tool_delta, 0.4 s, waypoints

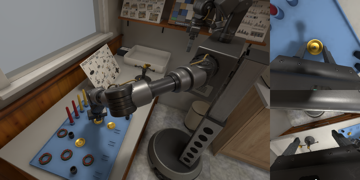R 353 304 803, 0 100 0, -38 0 -92, 110. L -186 743 562, -10 97 24, 93 0 37, 52. Base. Camera 766, 5 64 77, 100 -8 0

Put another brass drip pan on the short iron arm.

L523517479500500500491 B500500500
